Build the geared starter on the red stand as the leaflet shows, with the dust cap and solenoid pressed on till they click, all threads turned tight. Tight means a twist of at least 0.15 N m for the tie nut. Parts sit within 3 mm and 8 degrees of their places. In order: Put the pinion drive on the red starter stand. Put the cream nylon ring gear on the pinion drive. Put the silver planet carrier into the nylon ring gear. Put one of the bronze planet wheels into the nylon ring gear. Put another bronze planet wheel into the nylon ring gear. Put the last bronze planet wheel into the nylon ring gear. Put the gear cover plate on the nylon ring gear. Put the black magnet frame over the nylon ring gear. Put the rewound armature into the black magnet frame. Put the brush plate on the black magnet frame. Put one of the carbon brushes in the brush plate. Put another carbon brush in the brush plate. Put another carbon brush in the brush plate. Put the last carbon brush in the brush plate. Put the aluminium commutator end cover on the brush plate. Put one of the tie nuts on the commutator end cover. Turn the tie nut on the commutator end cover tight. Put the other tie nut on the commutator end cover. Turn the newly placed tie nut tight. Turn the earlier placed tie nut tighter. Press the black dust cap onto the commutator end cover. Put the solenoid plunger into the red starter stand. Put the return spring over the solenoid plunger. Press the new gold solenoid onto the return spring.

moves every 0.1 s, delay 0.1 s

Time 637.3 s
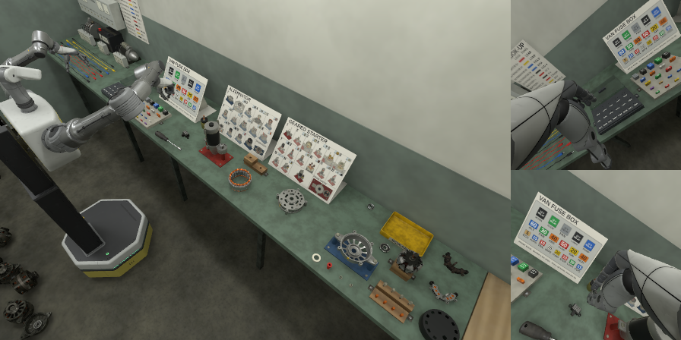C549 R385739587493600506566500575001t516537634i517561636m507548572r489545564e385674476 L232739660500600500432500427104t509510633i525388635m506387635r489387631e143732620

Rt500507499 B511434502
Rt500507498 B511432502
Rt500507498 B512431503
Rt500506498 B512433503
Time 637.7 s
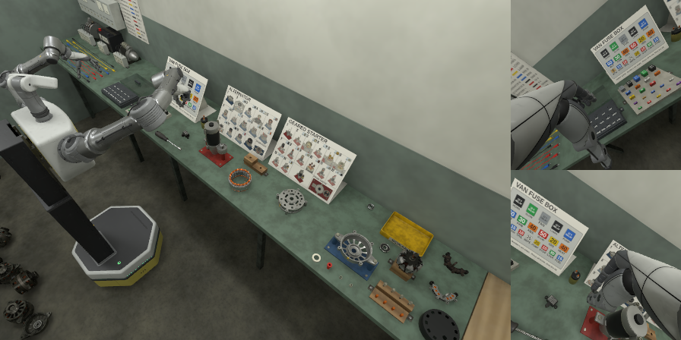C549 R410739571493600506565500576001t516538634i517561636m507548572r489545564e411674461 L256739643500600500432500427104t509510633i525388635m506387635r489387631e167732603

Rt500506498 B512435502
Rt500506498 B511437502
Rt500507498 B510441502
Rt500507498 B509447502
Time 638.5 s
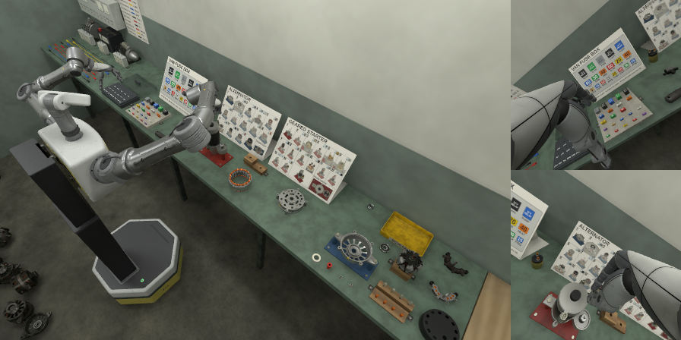C549 R451739546492600506564500577001t516537634i517561636m507548572r489545564e451674437 L296738616500600500433500426104t509510633i525388635m506387635r489387631e205732576

Rt499507499 B503482501
Rt499507499 B502490501
Rt499507498
Rt499507498
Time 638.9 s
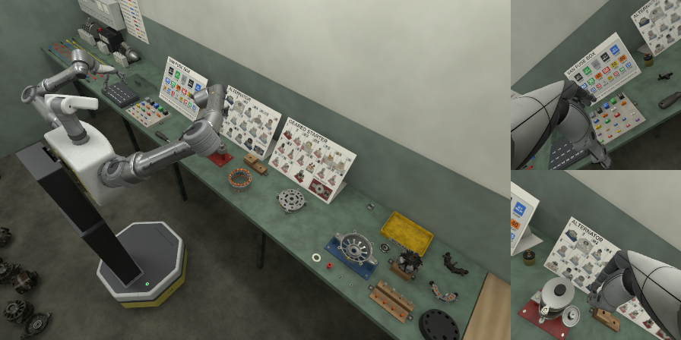C549 R457739543492600506564500577001t516537635i517561636m507548572r489545564e455674434 L302738613500600500433500426104t509510633i525388635m506387635r489387631e209732573

Rt499507498
Rt499506498
Rt499507498
Rt499507498
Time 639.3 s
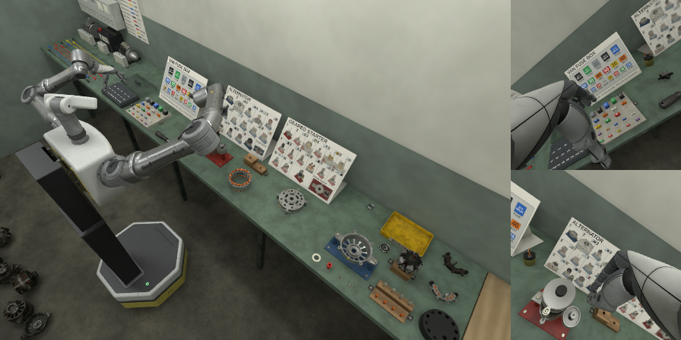C549 R456739543493600506564500577001t516537634i517561636m507548572r489545564e455674435 L301739613500600500433500426104t509510633i525388635m506387635r489387631e210732573

Rt499507498
Rt499507498
Rt499507498
Rt499507498
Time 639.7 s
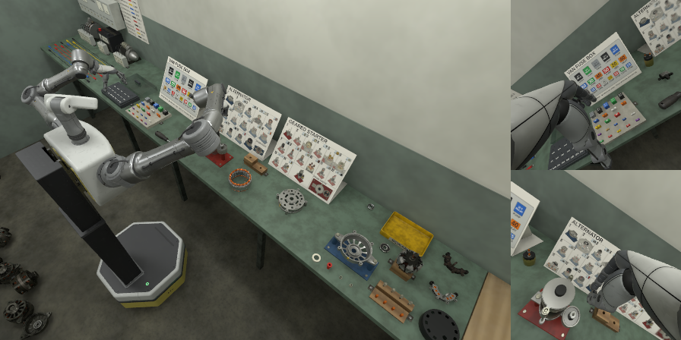C549 R456739543493600506564500577001t516537634i517561636m507548572r489545564e455674435 L301739613500600500433500426104t509510633i525388635m506387635r489387631e210732573

R501505497t499507498
R503515494t499507498
R504524492t499507498
R503531492t499507498
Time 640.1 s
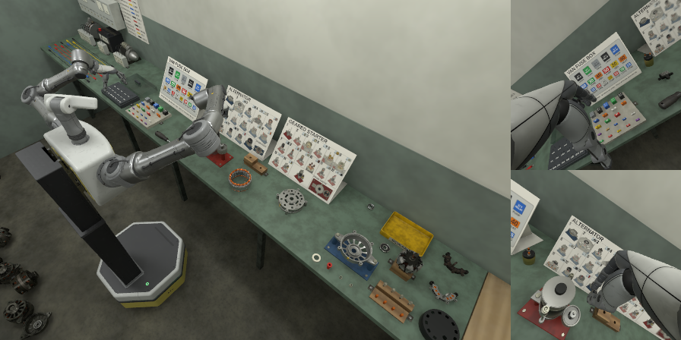C549 R457742542493600506564500577001t516537634i517561636m507548572r489545564e456675434 L301739613500600500433500426104t509510633i525388635m506387635r489387631e209732573

R502534494t499507498
R500536497t499507498e505510508
R499535499t499507498e504508511
R500534499t499507498
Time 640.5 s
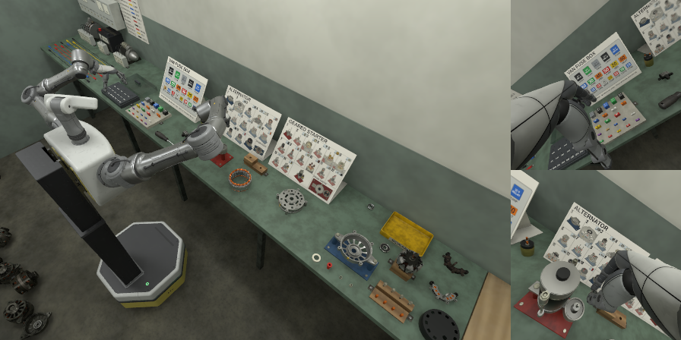C549 R458757540493600506564500577001t516537634i517561636m507548572r489545564e458679435 L301739613500600500433500426104t509510633i525388635m506387635r489387631e209732573

R500530498t499507498
R500524498501500500500t499507498
R500515498t499507498
R500506498t499507498
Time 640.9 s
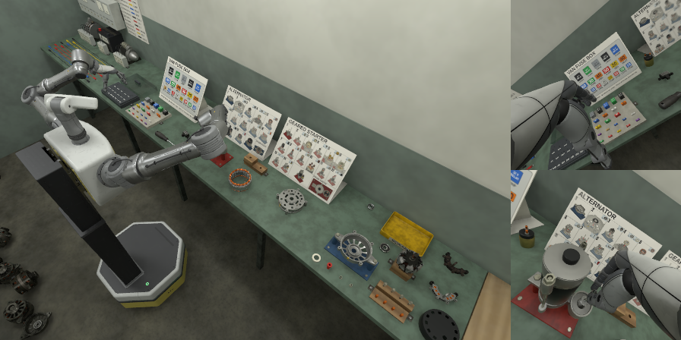C549 R458771540492600506564500577001t516537634i517561636m507548572r489545564e460684440 L301739613500600500433500426104t509510633i525388635m506387635r489387631e210732573

Rt499507498
Rt499507498
Rt499507498
R500500499t499507498
R500503499500500501500t499507498
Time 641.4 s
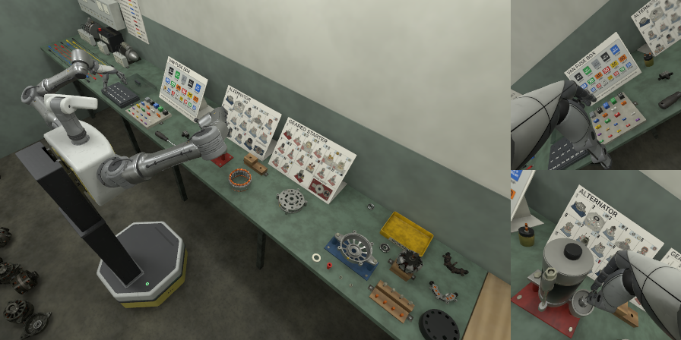C549 R458772540493600507564500577001t516537634i517561636m507548572r489545564e460685440 L301739613500600500433500426104t509510633i525388635m506387635r489387631e209732573

R500504499t499507498
R500505499501500500500t499507498
R499505498t499507498
R499504498t499507498
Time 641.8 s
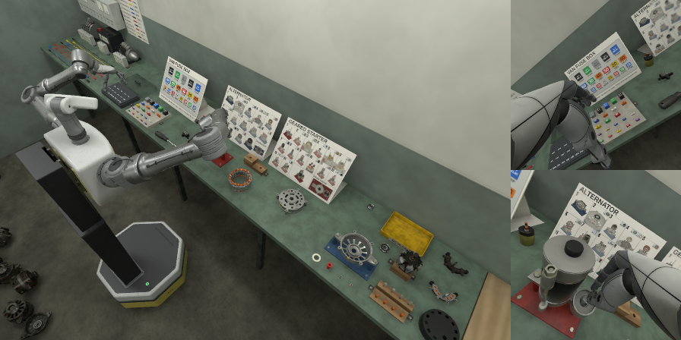C549 R457775541492599507564500577001t516537634i517561636m507548572r489545564e461686440 L301739613500600500433500426104t509510633i525388635m506387635r489387631e209732573

R500504499t499507498
R500505499t499507498
R500504499t499507498
Rt499507498
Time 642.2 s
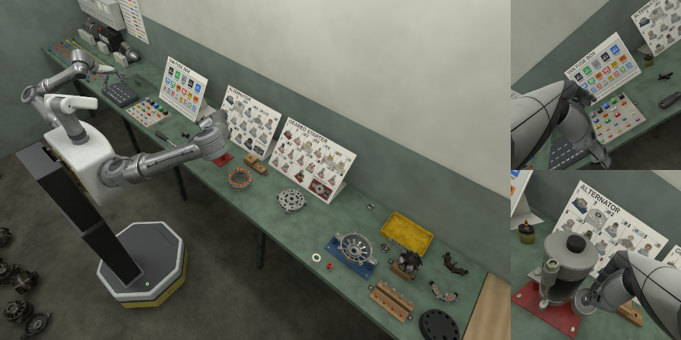C549 R457777541492599507564500577001t516537634i517561636m507548572r489545564e461687441 L301739613500600500433500426104t509510633i525388635m506387635r489387631e209732573

Rt499507498
Rt499507498
Rt499507498
Rt499503499i500497499
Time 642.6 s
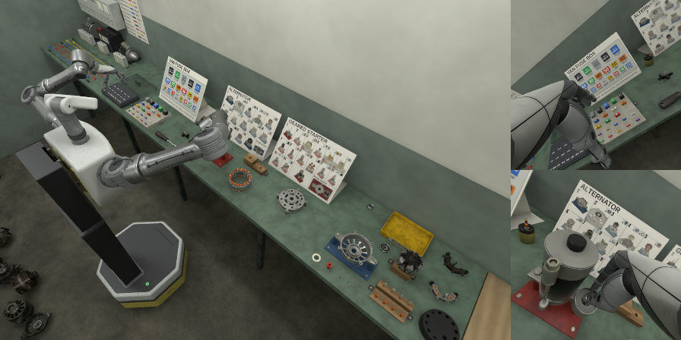C549 R457777541492599507564500577001t516537634i517561636m507548572r489545564e461687441 L301739613500600500433500426104t509510633i525388635m506387635r489387631e209732573

Rt500501500i500499500
Rt500499500i500501500
hold
Rt500499500i500501500
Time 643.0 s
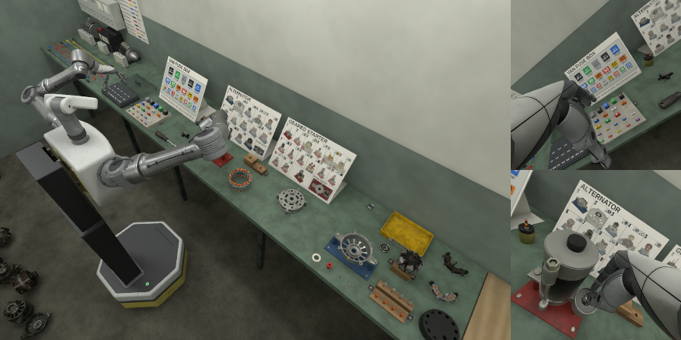C549 R457777541492599507564500577003t516536635i517562636m507548572r489545564e461687441 L301739613500600500433500426104t509510633i525388635m506387635r489387631e209732573

Rt500499500i500502500
Rt499495500i499506500
Rt499496500m500499503r500499504
Rt500498500m500498504r500499505
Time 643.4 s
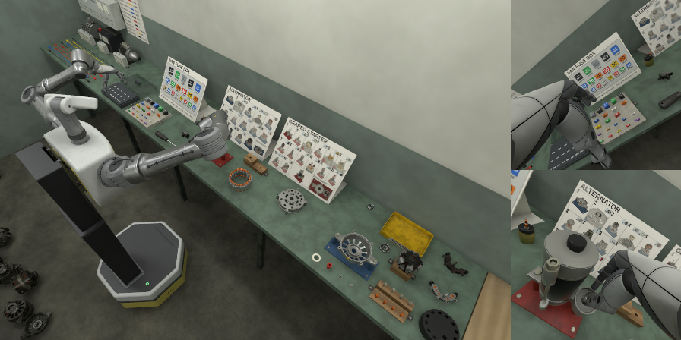C549 R457777541492599507564500577009t515532635i517567636m507548572r489545565e461687441 L301739613500600500433500426104t509510633i525388635m506387635r489387631e209732573

Rt500501500m500499505r500499505
Rm500499504r500499504
Rm500500502
Rm500500502
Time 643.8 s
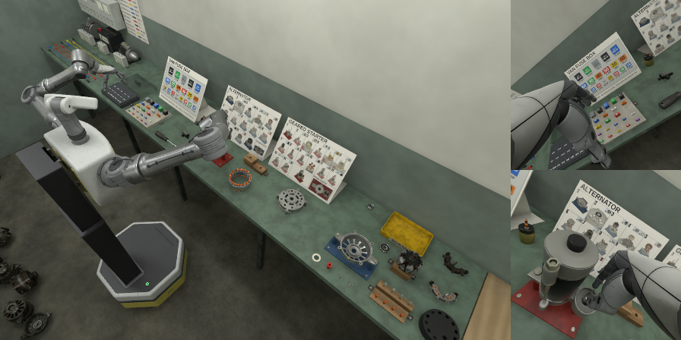C549 R457777541492599507564500577009t516533635i516569636m507546577r489543570e461687441 L301739613500600500433500426104t509510633i525388635m506387635r489387631e209732573

Rm500501502
hold
R500496498
R500489498
R500485498
R500486498
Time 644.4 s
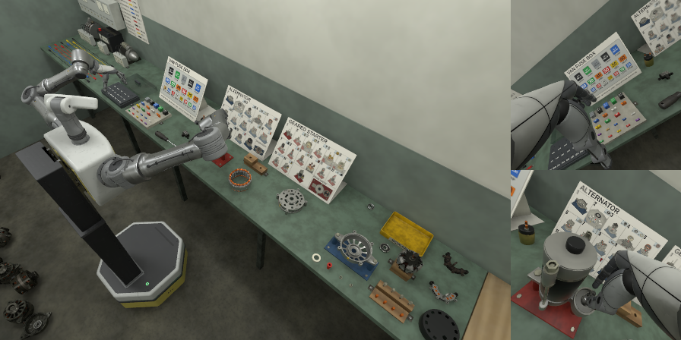C549 R457775541492599507564500577009t516533635i516569636m507547579r489543571e461686440 L301739613500600500433500426104t509510633i525388635m506387635r489387631e209732573

R500489499e498495500
Re498496502
hold
hold
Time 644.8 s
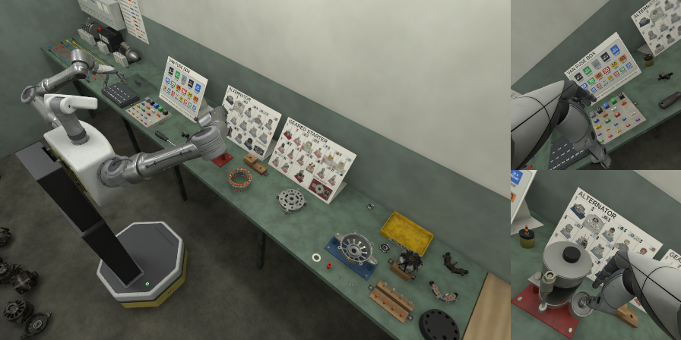C549 R457771541492599507564500577009t516533635i516569636m507547579r489543571e460684439 L301739613500600500433500426104t509510633i525388635m506387635r489387631e210732573

hold
Rt500499500i500502500m499500501
Rt498490502i500513502m499501511
Rt496475502i504527502m498509534
Rt494464499i507536499m498540550
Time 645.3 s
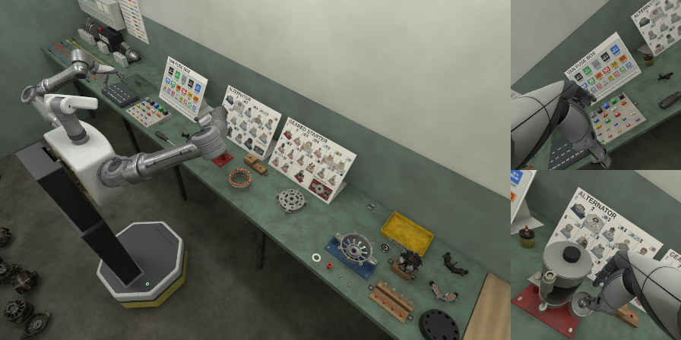C549 R458771541492599507564500577019t514527636i516577638m506547588r489543571e460684439 L301739613500600500433500426104t509510633i525388635m506387635r489387631e210732573

Rt495468496i507528497m500561540
Ri506516497m502546518
Rm502527502
Rm501511500
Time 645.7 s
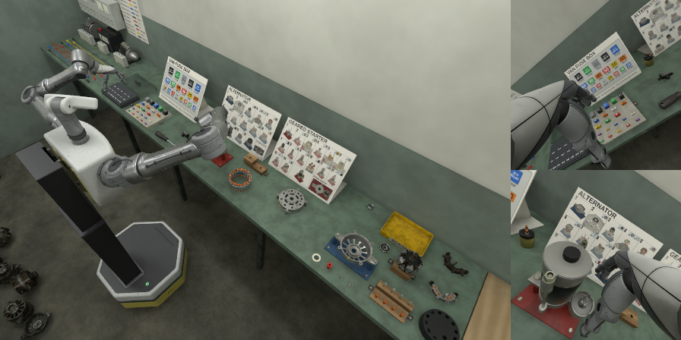C549 R458771541492599507564500577101t509491633i525612635m506604635r489543571e460684439 L301739613500600500433500426104t509510633i525388635m506387635r489387631e210732573

hold
hold
R500486498
R500472499
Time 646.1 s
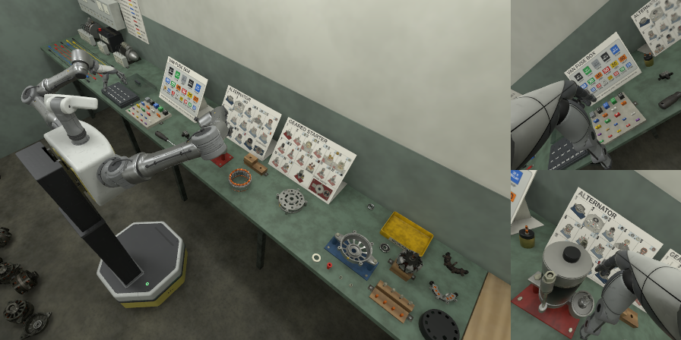C549 R458769541492599507564500577104t509490633i526612635m507612635r489543571e460683438 L301739613500600500433500426104t509510633i525388635m506387635r489387631e210732573

R499461499
R499455499
R497452504500499500500e493485497
R494455512499498500500t501505501i500499500m500499500e492485508
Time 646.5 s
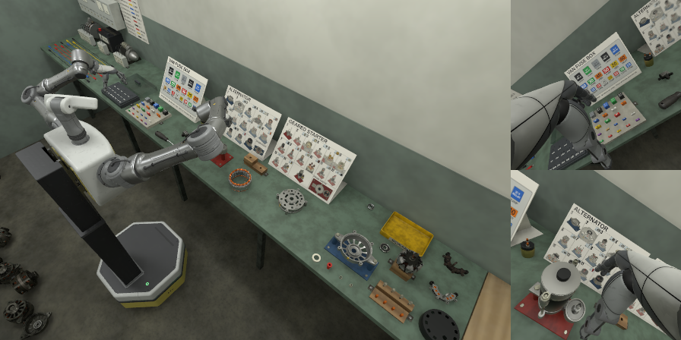C549 R457752541492599508564499577104t509490633i526612635m507612635r489543571e458679434 L301739613500600500433500426104t509510633i525388635m506387635r489387631e210733573

R487472527499496500500t501508501i500495501m500495500e494490526
R480490540499494499500t502511501i500492500m500492500e494496542
R477502546499493498500t502510500i500491500m500490500e494500549
R477506546499492498500t502510500i500490500m500489500e492504550
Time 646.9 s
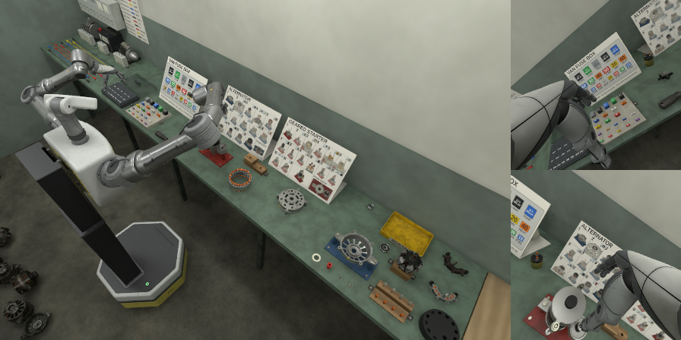C549 R450743557493600504557501582086t511502634i526603636m507604635r489543571e454675450 L301739613500600500433500426104t509510633i525388635m506387635r489387631e210732573

R477505545500492498500t502510500i500490500m500489500e491506548
R477506544500493498500i500490500m500489500e489508548
R477506544500493498500t501505500i500490500m500490500e487511548
R477506545501493498500t501504500i500496500m500495500e485513546
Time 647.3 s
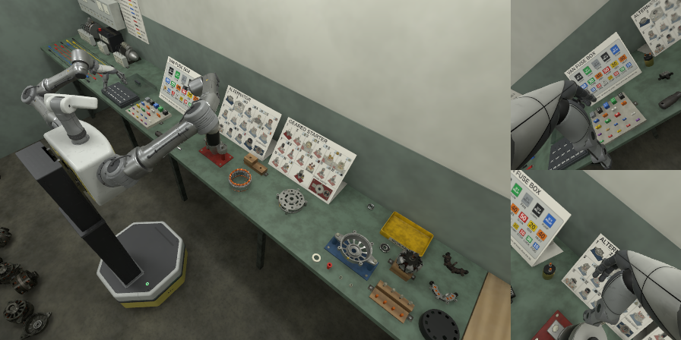C549 R441745575495600501548501587065t512511634i526592636m507592635r489543571e451676466 L301739613500600500433500426104t509510633i525388635m506387635r489387631e209732573

R477507545501493498500t501504500i500495500m500496500e483516546
R477507545501493498500t499500500i500499500m500499500e481518545
R478509544501493498500t500504500i500496500m500496500r500500499e479520544
R479513543500493498500t500501500i500499500m500499500r500500501e477524543
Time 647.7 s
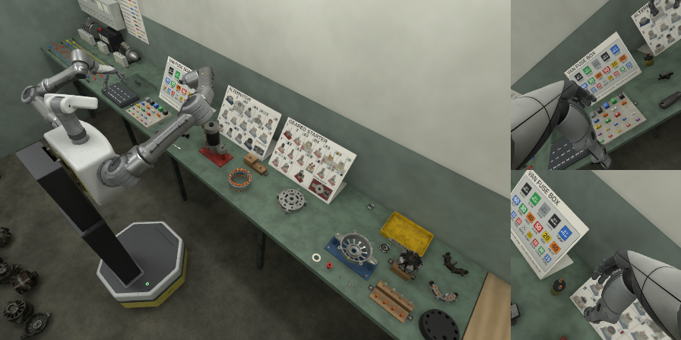C549 R431748596497600500539501592057t513514634i526587636m507587636r489543571e443682486 L301739613500600500433500426104t509510633i525388635m506387635r489387631e209732573

R480521539501493499500t500502500i500498500m500499500r500500501e478528540
R483531533501494499500i500501500e480532534
R489541523501496498500
R494547513
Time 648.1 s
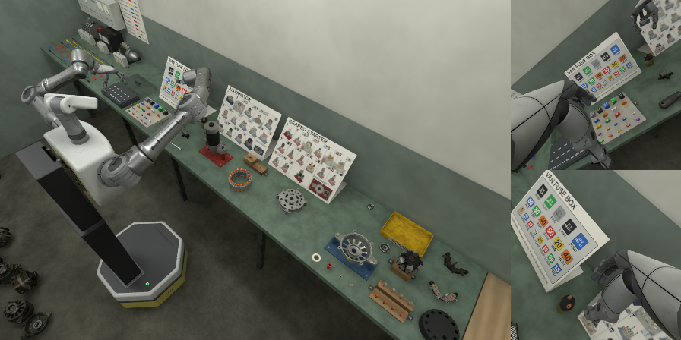C549 R423760613499600499529502596053t513516634i526585636m506585636r489543572e434693503 L301739613500600500433500426104t509510633i525388635m506387635r489387631e210732573

R498547504
R499545499
R500536498
R501526498
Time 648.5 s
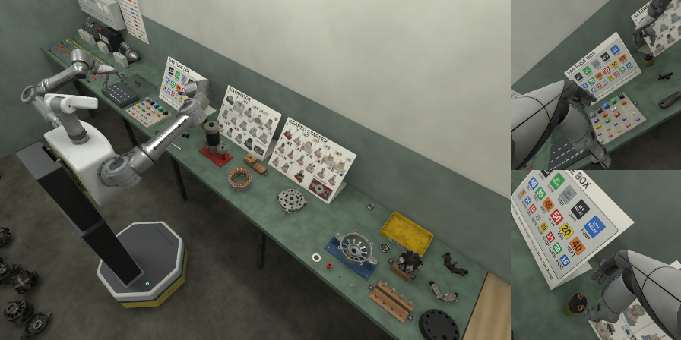C549 R421780615500600499529501596054t513516634i526586636m506585636r489543572e432705508 L301739613500600500433500426104t509510633i525388635m506387635r489387631e210732573

R500514498
hold
hold
hold
hold
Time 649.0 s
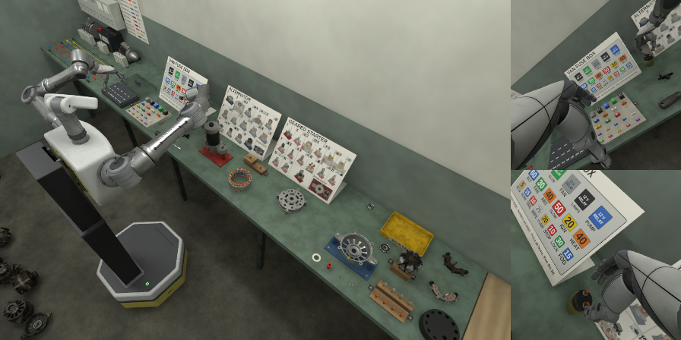C549 R422785615500600500529501596054t513516634i526586636m506585636r489543572e432709509 L301739613500600500433500426104t509510633i525388635m506387635r489387631e210732573

hold
hold
R500498498
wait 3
R500507498501498500500
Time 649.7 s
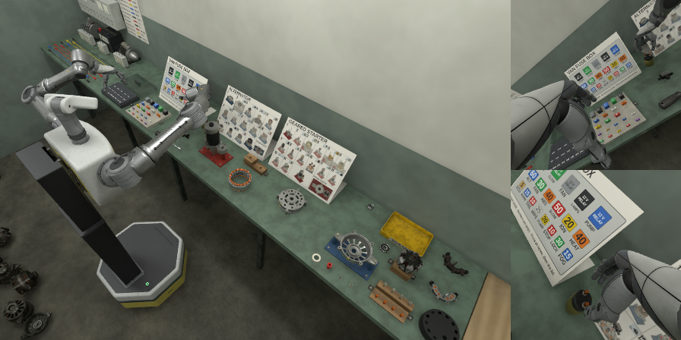C549 R422785615500600500529500596054t513516634i526586636m506585636r489543572e432709509 L301739613500600500433500426104t509510633i525388635m506387635r489387631e210732573

R500514498501497500500
R501516498
R500514498
R500512498
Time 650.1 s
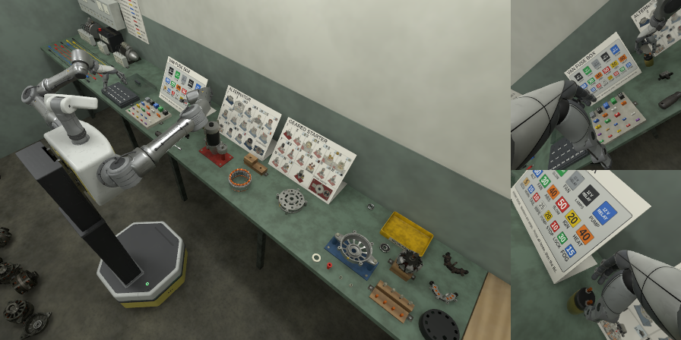C549 R422790615500600500526500597054t513516634i526586636m506585636r489543572e433712509 L301739613500600500433500426104t509510633i525388635m506387635r489387631e210732573

R500513498
R500513498
R500512498
R500507498
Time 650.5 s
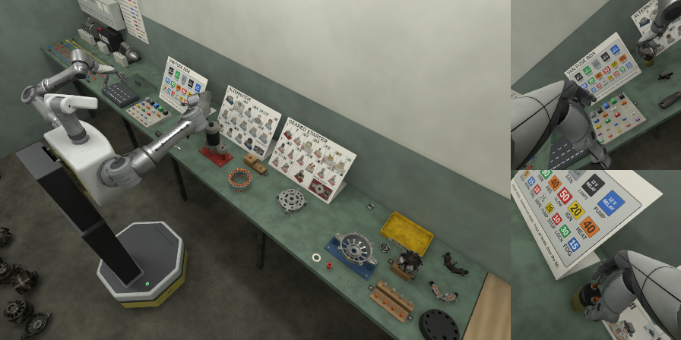C549 R422796615500600500526500596054t513516634i526586636m506585636r489543572e432716510 L301739613500600500433500426104t509510633i525388635m506387635r489387631e210732573

hold
hold
Rt500502500i500498500m500498500
Rt501505500i500495500m500495500
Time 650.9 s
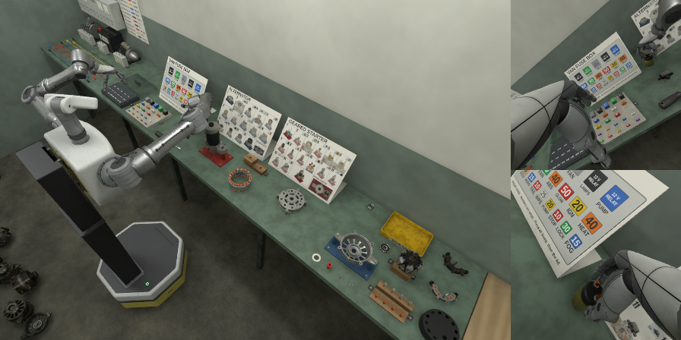C549 R422798615500600500526500597054t513516634i526586636m506585636r489543572e432717510 L301739613500600500433500426104t509510633i525388635m506387635r489387631e210732573

Ri500495500m500495500
Rt501504500i500494500m500495500
Rt500499500i500494500m500495500
Ri500494500m500495500
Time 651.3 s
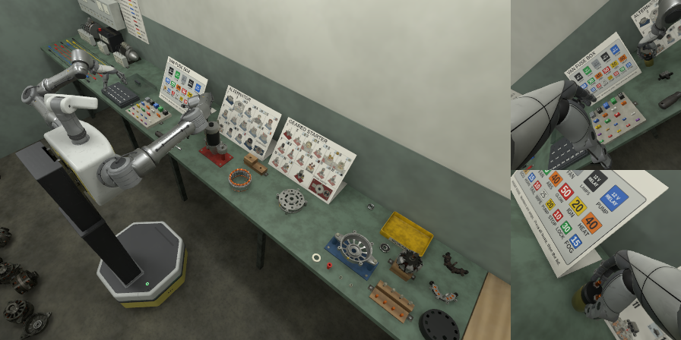C549 R422798615500600500526500597044t513519634i526579636m506579636r489543572e432717510 L301739613500600500433500426104t509510633i525388635m506387635r489387631e210732573

Rt500501500i500499500m500499500
Rt501517497i499492498m500493497r500500498
Rt503533492i498485496m500486495r500500497
Rt504543485i497479493m499480492r500500497
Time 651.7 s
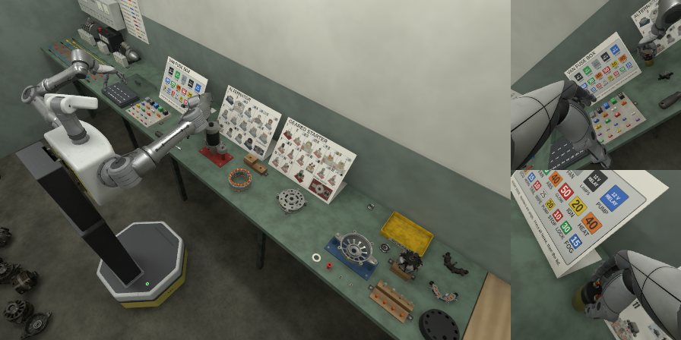C549 R422798615500600500526500597041t514520634i526576636m507577635r489543571e432717510 L301739613500600500433500426104t509510633i525388635m506387635r489387631e210732573

Rt504541485r500500497
Rt504542485i498477493m499479492r500500497
Rt504541485i498477493m500479492r500500497
Rt504541485r500500497
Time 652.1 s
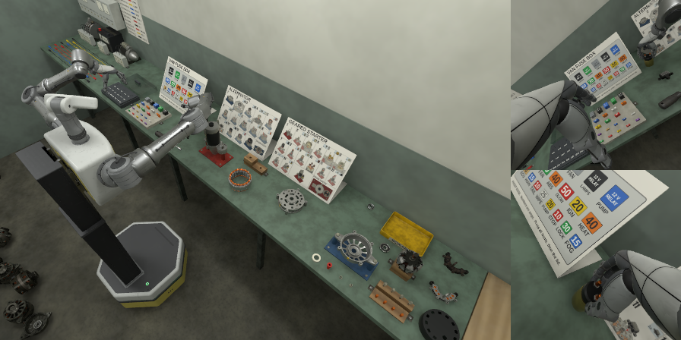C549 R422798615500600500526500597038t514522634i526576635m505576635r489543567e432717510 L301739613500600500433500426104t509510633i525388635m506387635r489387631e210732573

Rt504541485r500501497
Rt504541485r500501497
Rt504541485r500501497
R499497498t504541485
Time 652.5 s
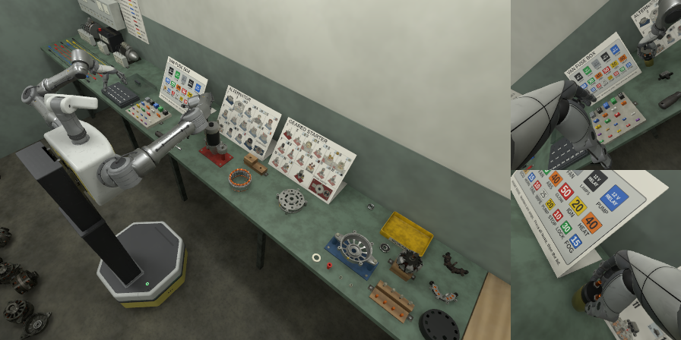C549 R422798615500600500526500596038t514522634i526576635m506576635r489544563e432717510 L301739613500600500433500426104t509510633i525388635m506387635r489387631e210732573

R500487498t504541485r500501498
R500475496500502500500t504541485r500502499
R502470489500507500500t503542485
R503472482500512499500t503542485
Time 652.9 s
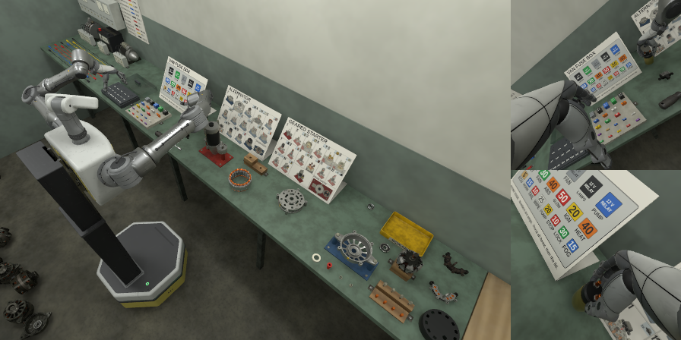C549 R422792614500600500529500596039t514522634i526576635m506576635r489546560e432714509 L301739614500600500433500426104t509510633i525388635m506387635r489387631e210732573

R504480480500515499500t503542485
R504488479500516500500t503542485
R505494479499517500500t503542485e492477499
R505498478499517500500t503542485
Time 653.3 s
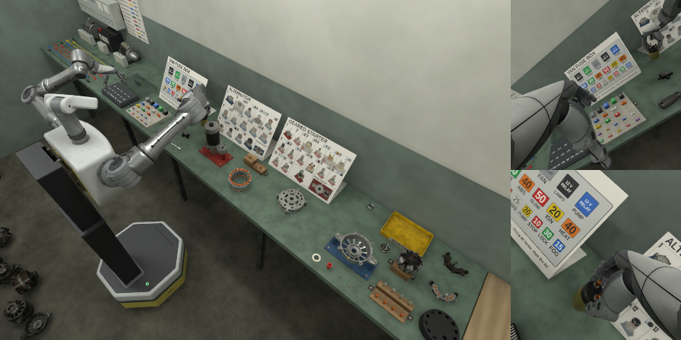C549 R424786606500600501550499587039t514522634i526576635m506576635r489547560e432700507 L301739613500600500433500426104t509510633i525388635m506387635r489387631e210732573

R504503479500515500500t503542485
R504510481500513499500t503542485
R503516488499509499500t503542485
R501519494499505500500t503542485
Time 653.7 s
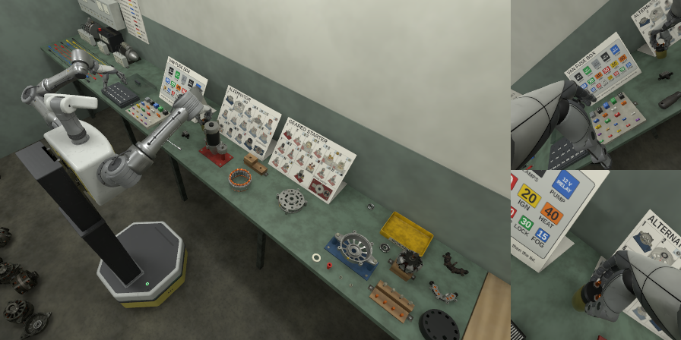C549 R426790598500600501567499574039t514522634i526576635m506576635r489547560e430693506 L301739613500600500433500426104t509510633i525388635m506387635r489387631e210732573

R500515497t503542485
R500508498t503542485
R500505498t503542485
R499505497t503542485
